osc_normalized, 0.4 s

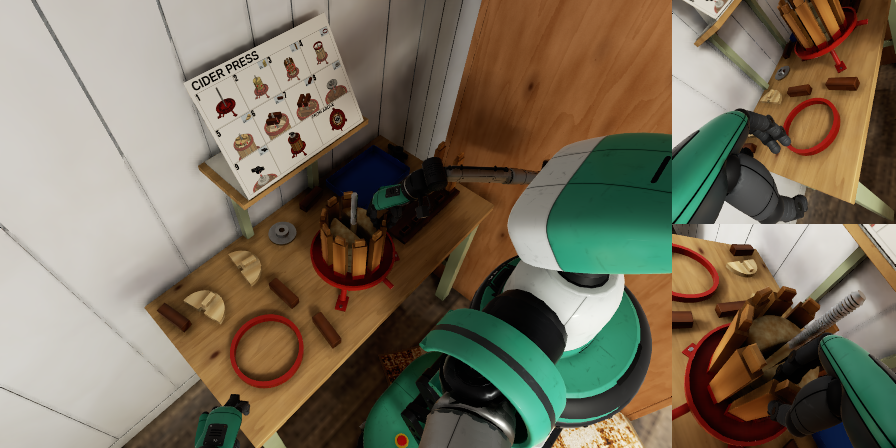R 441 -97 252, -1 2 -100, 82 57 1, 13, tips 15 31 124, 23 58 126, 6 59 125, -10 43 55, -22 41 51. L 302 499 261, 9 -8 -99, -68 72 -12, 58, tips 15 -10 124, 24 -83 125, 6 -83 125, -10 -40 66, -21 -39 60. Base. Camera 38 474 1168, 43 -42 -80, -71 -71 -1

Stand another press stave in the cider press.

[-0.003, 0.000, -0.046, 0.000, 0.000, 0.000, 1.00, 0.000, 0.000, 0.000, 0.000, 0.000, 0.000, 0.000, 0.000, 0.000, 0.000, 0.000, 0.000, 0.000, 0.000, 0.000, 0.000, 0.000, 0.000, 0.000, 0.000, 0.000, -0.20, 0.000, 0.000, 0.000, 0.000, 0.000, 0.000, 0.000, 0.000, 0.000, 0.000, 0.000, 0.000, 0.000, 0.000, 0.000, 0.000, 0.000, 0.000]
